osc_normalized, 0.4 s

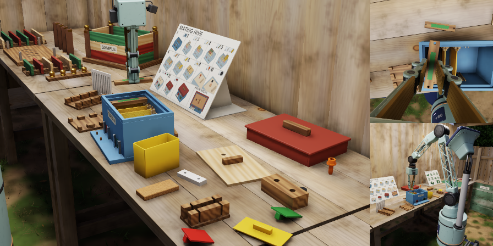R 511 -296 201, 3 1 -100, -78 -63 -3, 23. Base. Camera -807 -1092 634, 84 39 -37, 42 -91 0

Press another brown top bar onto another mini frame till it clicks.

[-0.224, -0.097, -0.194, -0.003, 0.002, 0.202, 0.85, 0.000, 0.000, 0.000]
